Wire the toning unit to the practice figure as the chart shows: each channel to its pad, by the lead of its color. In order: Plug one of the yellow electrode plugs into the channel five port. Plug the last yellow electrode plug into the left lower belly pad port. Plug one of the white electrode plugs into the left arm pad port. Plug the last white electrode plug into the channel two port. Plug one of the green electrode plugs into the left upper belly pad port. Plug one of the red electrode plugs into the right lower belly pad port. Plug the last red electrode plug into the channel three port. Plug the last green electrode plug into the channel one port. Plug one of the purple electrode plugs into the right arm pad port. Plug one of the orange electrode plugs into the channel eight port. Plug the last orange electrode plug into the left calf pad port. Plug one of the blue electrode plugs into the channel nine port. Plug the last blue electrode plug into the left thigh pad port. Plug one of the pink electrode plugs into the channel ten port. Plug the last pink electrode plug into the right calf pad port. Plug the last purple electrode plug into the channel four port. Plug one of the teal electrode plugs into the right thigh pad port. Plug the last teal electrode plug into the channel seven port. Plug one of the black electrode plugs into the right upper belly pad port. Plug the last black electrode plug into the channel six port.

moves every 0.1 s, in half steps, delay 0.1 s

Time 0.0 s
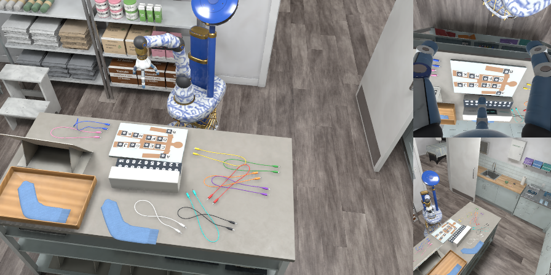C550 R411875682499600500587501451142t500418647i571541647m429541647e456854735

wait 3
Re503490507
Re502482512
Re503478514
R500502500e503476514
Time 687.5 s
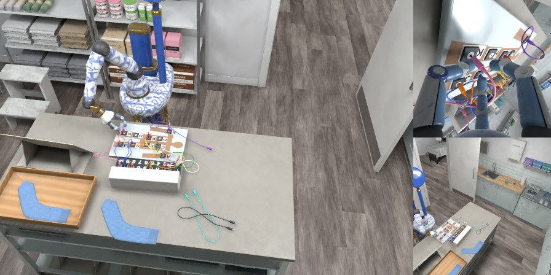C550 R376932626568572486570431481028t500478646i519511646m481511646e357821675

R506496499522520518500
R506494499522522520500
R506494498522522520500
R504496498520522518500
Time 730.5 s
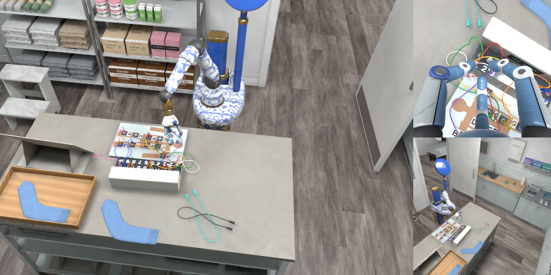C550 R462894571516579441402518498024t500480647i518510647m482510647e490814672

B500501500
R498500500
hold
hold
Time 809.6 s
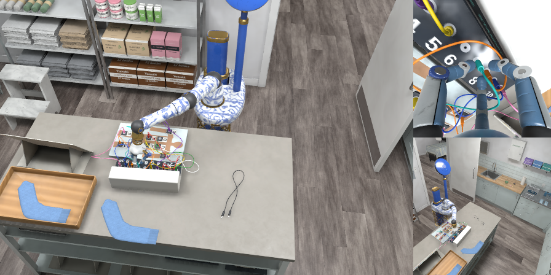C550 R410926557488598481407483469025t500479647i518510647m482510647e478869623

hold
hold
hold
R502498500t500506500i496498500m505498500
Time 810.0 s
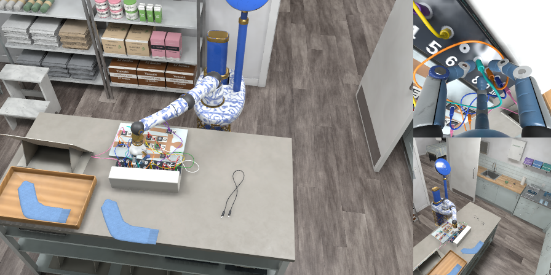C550 R410926557488598483405484473025t500479647i518510647m482510647e477870623

R504496502498500500500
Rt500506500i495497500m505497500
Rt500506500i495497500m505497500
Rt500506500i495497500m505497500
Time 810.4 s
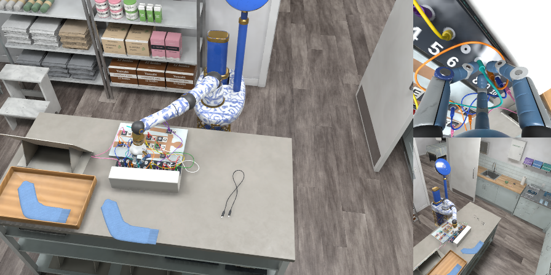C550 R411925557488598482405484473014t500486647i514508647m487508647e479869622

Rt500506500i495497500m505497500
Rt500506500i495497500m505497500
Rt500501499i499499499m505497499
Rt500509495i489494494m511494494
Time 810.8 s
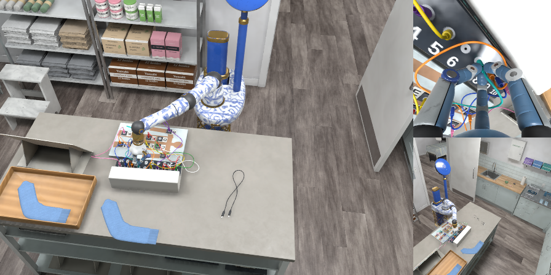C550 R411925557488598483405484473004t500491648i510506648m492505648e478869623

Rt500522487i473485481m526485480
Rt500527483i468482474m531482473
Rt500525484
Rm530483474
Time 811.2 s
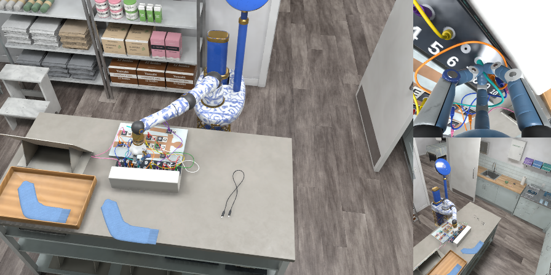C550 R411925557488598483405484473000t500494646i509505647m493504647e478869623

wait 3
R500504500
R500508500
R502510500t500525483i468481472m531482472
R502514498502500498500t500527480i465480467m534480467
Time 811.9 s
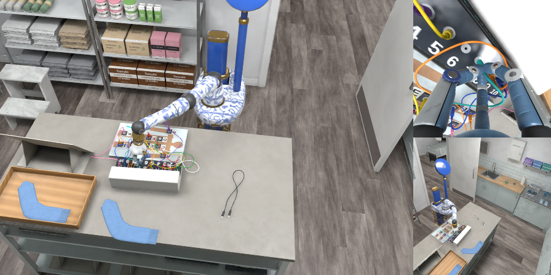C550 R411926558488598482405483473000t500495646i509505647m494504647e479868622

R502516498t500530477i462478462m537478462
R500518498t500530476i461478460m538477460
R502520498
R499520492t500526479i463489466m531476463
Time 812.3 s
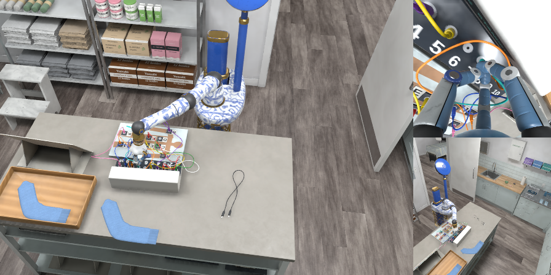C550 R411927559488598483405484473002t500504640i504489640m506510642e479869622

R503516492508500497500t500520484i467494471m525472467
R504508502512500497500t500513490i473499478m506478486
R502508502t500512491i472498477m506477487
Rt500511491i468497473m506476487
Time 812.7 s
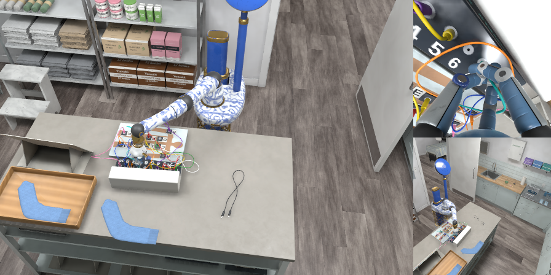C550 R411929558490599488405487472021t500515635i500484638m524506629e474873623

Rt500511491
Rt500511491i469499474m505477487
hold
hold
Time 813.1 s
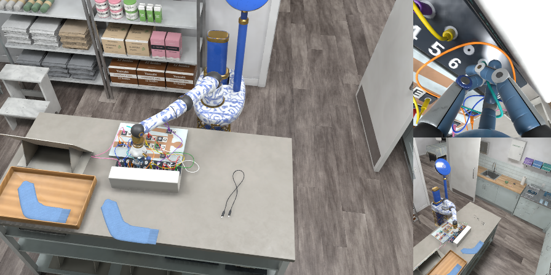C550 R411929558490599488405487472028t500518634i496481635m528503628e474873623

Rt500509492i471500476
hold
R500496498496500500500t500506495i477503484m499482494
R500488498490500503500t500504496i481503488m497485497
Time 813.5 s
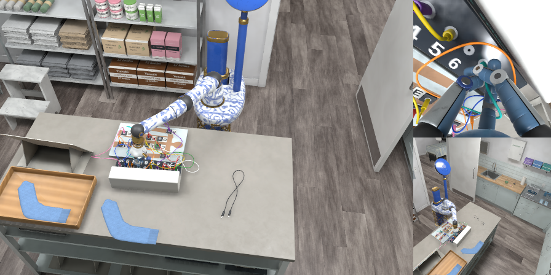C550 R411929558490599487405487473029t500518635i494480634m529502627e475873623

R500484500490500503500t500501498i484505491m494487500
R502480500496500502500t500485506i498513502m480495510
R500482500t500467512i516523510m463507517
R500490500t500461515i523528511m461510517
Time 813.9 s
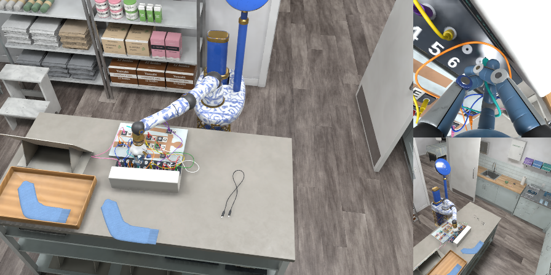C550 R411926558488598483405484473023t500514634i501479636m524502629e479868622

R498496500t500461513i521532511m454513518
Ri509525506m467509511
Rt500493501i503511502m482502504
Ri499503500m497498500
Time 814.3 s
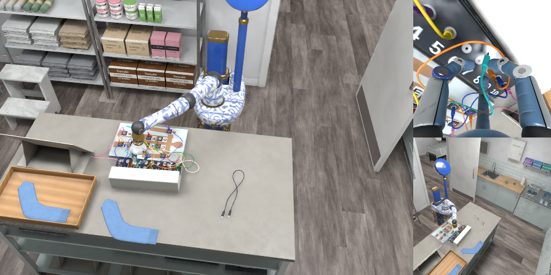C550 R411925558488598483405484473030t500477648i520510647m480514647e478868623

Rt500504498m502497499
Rt500502499
Ri499499500m502499500
hold
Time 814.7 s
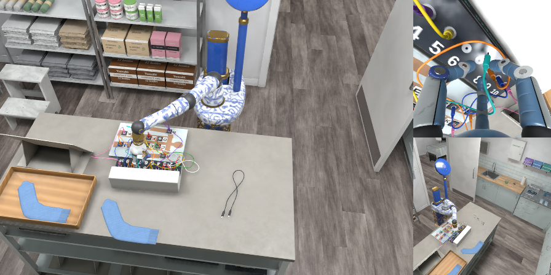C550 R411925558488598483405484473026t500479647i518511646m481511646e478868623

hold
Rm501500500
R500500500498500498500t500501500i499499500m501499500
R500500498490498497500m501500500
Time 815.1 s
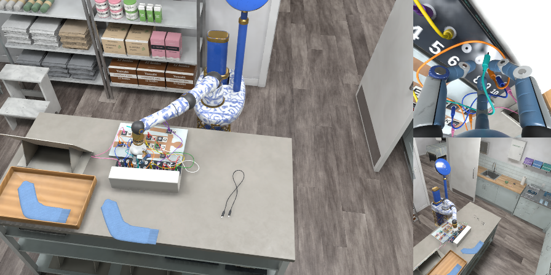C550 R411925558489598483405484473025t500480647i518510646m482510647e478868623

R498502498480496496500
R498502498477496494500
R498504498477498492500
R496504500477498492500i500501500
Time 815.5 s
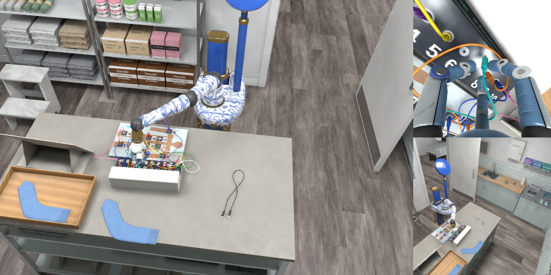C550 R411926557494594467405485473023t500480647i517509646m483510647e481862624

R498504500477496494500
R498506500477496494500
R496504500479496494500
R496502502488498495500
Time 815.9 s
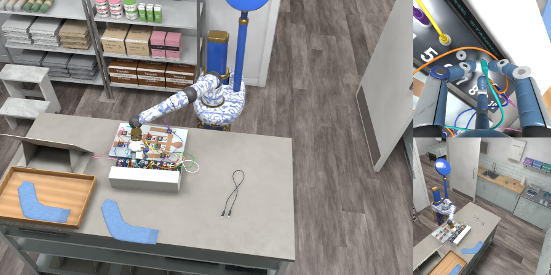C550 R410927556500587451405485473024t500480647i517510647m483510647e480858626

R500500502496500498500
hold
hold
hold
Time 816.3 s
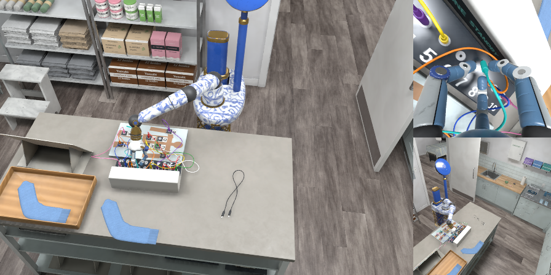C550 R410927556500586450405485473024t500480647i517510647m483510647e480858626

hold
hold
R498500500
hold
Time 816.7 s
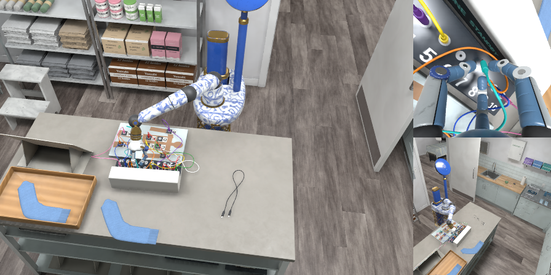C550 R410927556500586450405485473024t500480647i517510647m483510647e479858626

R500500500
hold
hold
Ri500499500
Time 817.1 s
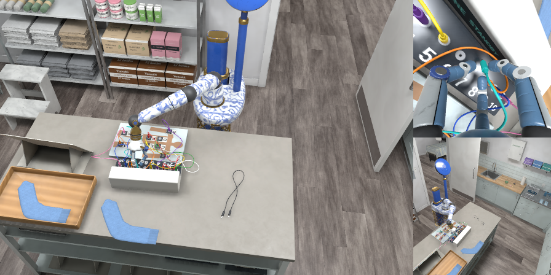C550 R410928556500586450405485473024t500480647i517510647m483510647e479858626

R500502498t500502499i497498499m503498499
R498502496t500507497i492495496m509495496
R497502494t500503500i497498500m503498500
R497502494t500504499i495497498m505497498
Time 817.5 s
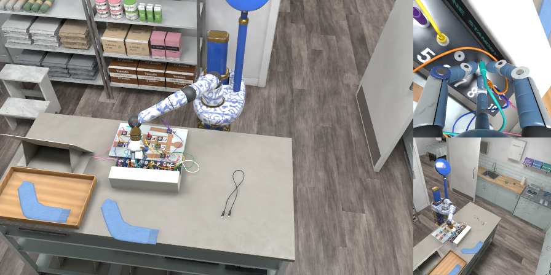C550 R410928555500587450405485473012t500485645i512507645m488507645e479859626

Rt500498502i502501502m498501502
Rt500502499i497498499m503498499
R500500500t500508497i490494495m510494495
Rt500514493i483490490m517490490
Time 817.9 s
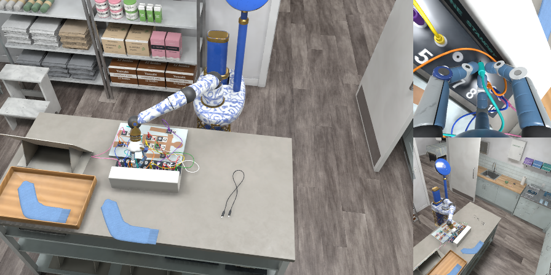C550 R410928555500587450405485473008t500486645i510506645m490506644e478859626

hold
Rt500512494
Ri485492490
Rt500513493m514491490
Ri485491490m515491490
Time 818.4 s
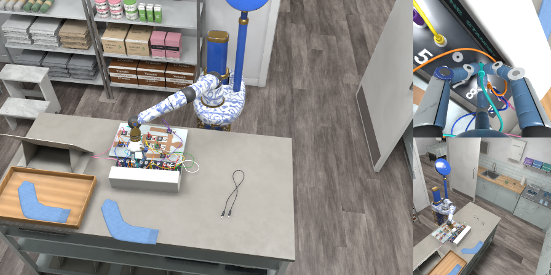C550 R410928555500587450405485473006t500487645i509505644m491505644e478859626

hold
hold
hold
R502494498508502503500
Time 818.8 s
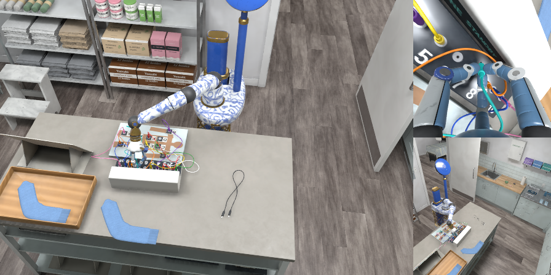C550 R410928555500586450405485473006t500487645i509505644m491505644e478859626

R506488495517502508500
R508488497519504508500
R506490499519504508500
R506492501521504510500
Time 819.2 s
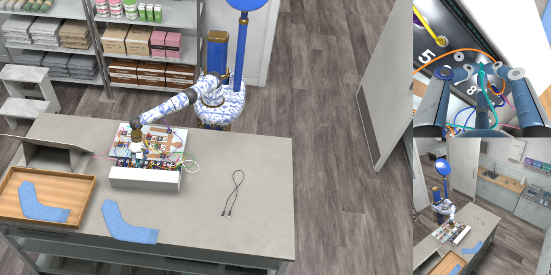C550 R410926555494592462405483473006t500487645i509505644m491505644e481861624

R508494501521504510500
R508494503521504508500
R509494505519504508500
R505498506
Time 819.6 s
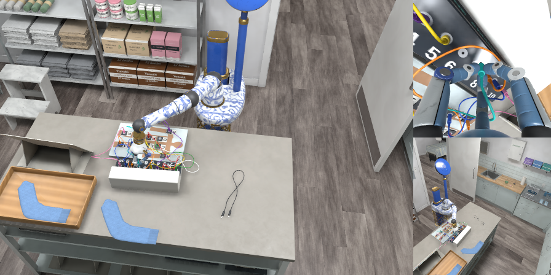C550 R412925556486596477406480474006t500487645i509505644m491505644e484864622

R502500502504502502500
R500498502502500500500
hold
R500498500
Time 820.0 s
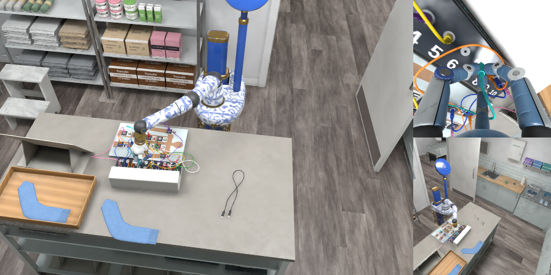C550 R412925557485597479406480474006t500487645i509505644m491505644e484864622

hold
hold
R502500500e506506495 B500499500
R506500499 B500498500
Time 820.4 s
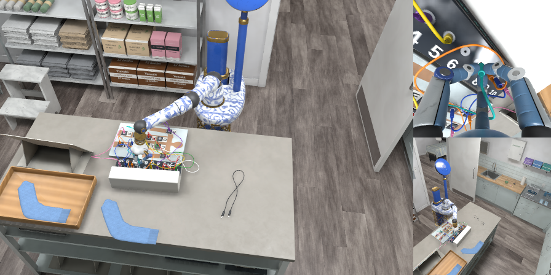C550 R412925557485597479406480474006t500487645i509505644m491505644e484865621

R508500499 B500496500
R512500499 B500494500
R514500499 B500492500
R518500498 B500491500
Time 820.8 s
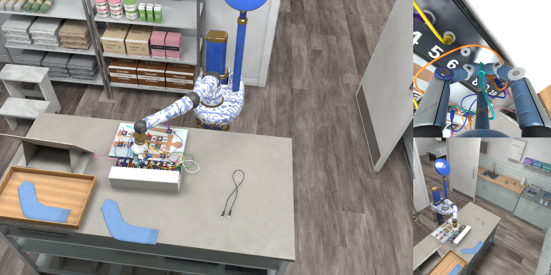C550 R412925556485597479406480474006t500487645i509505644m491505644e484864621

R522500498 B500490500
R524498498 B499489500
R526498498 B499487500
R528498497t500514492m514490490 B500486500
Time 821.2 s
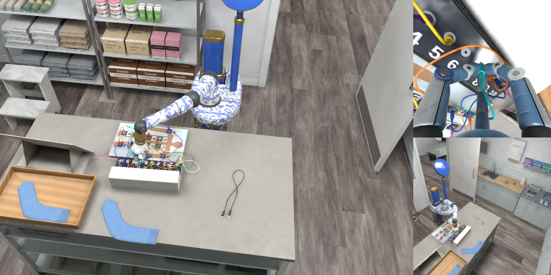C550 R412925557485597478406480474006t500487645i509505644m491505644e485861620

R530500495 B500486500
R532500495 B500485500
R532498497 B500484500
R532500497 B499484500
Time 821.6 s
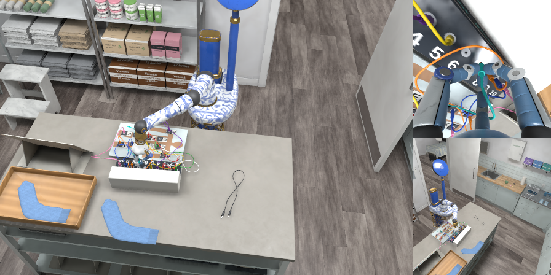C550 R413925556485597478406480474006t500488645i509505644m491505644e485859621

R532500497 B499484500
R532498497 B500484500
R532500497 B500485500
R532500497e530498497 B500485500
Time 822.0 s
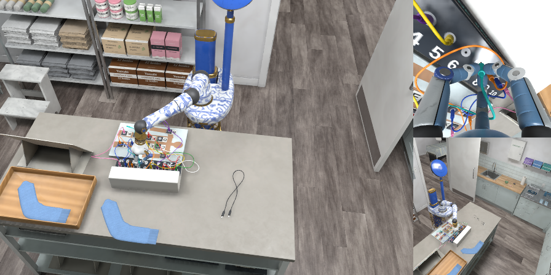C550 R413925556486597478406480474006t500488645i509505644m491505644e484856621

R530498497 B500485500
R526500498 B500486500
R526498498 B499488500
R524498498 B499489500
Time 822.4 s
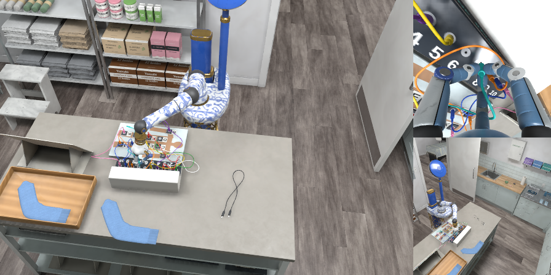C550 R413925556486597478406480474006t500488645i509505644m491505644e484856622

R520500498 B500490500
R516502497 B500491500
R514500499 B500492500
R512498501 B500494500
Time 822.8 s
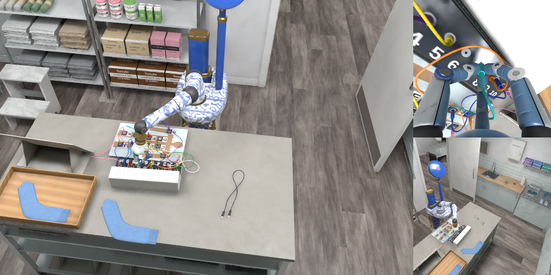C550 R413925557486597478406480474006t500488645i509505644m491505644e482855623

R508498499 B500496500
R506498499
R502500500
hold
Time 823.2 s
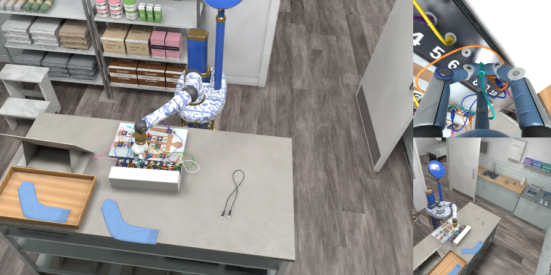C550 R413925556486597479406480474006t500488645i509505644m491505644e482854623

hold
R496500500506500495500
R494502501511500491500
R492504501515500487500
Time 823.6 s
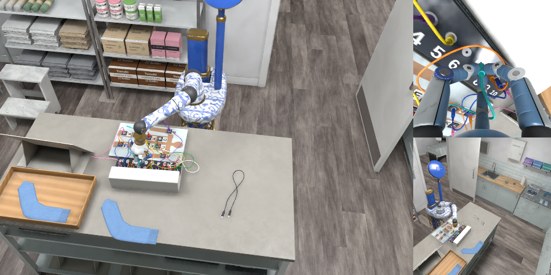C550 R412925557489598483405484473006t500488645i509505644m491505644e479856622

R490502503517500486500
R490504503517500486500
R492504501513500487500
R494502503507500493500
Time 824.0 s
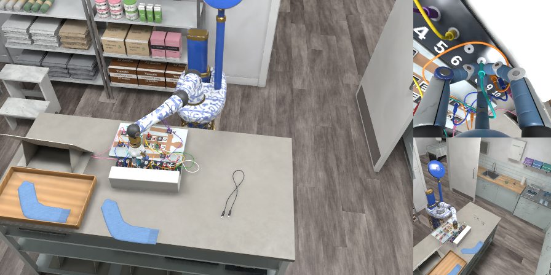C550 R411926557498600495404497472006t500488645i509505644m491505644e466863621

R498500502
R502498500500498498500
hold
R498500500500500500500
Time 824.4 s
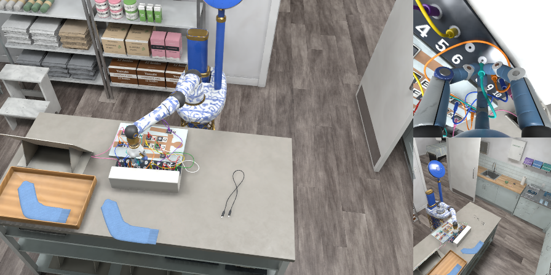C550 R411926557500600496404499471006t500488645i509505644m491505644e464864621

hold
R498502498
R498504496
R498506498
R498506500
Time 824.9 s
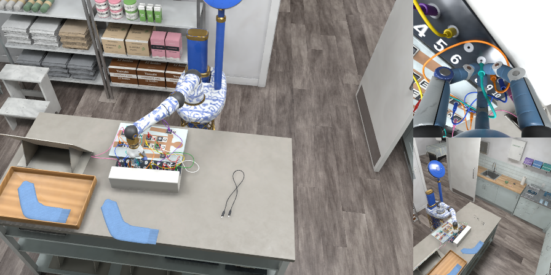C550 R410927557500600496404498472006t500488645i509505644m491505644e463865621

hold
R500502500
R500502500
R500502500
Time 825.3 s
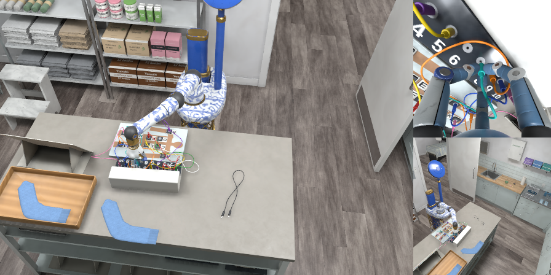C550 R410927557500600496404498472006t500488645i509505644m491505644e463866621

R500502500
hold
R500502500
R500502500
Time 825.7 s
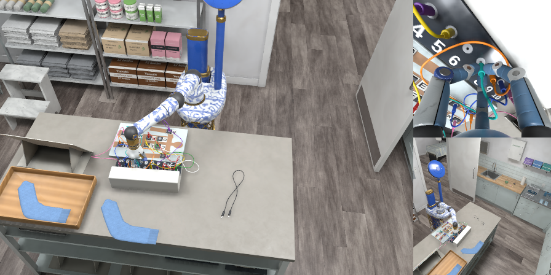C550 R410928557500600496404498472006t500488645i509505644m491505644e463866621

hold
R500502502
R498504502
hold
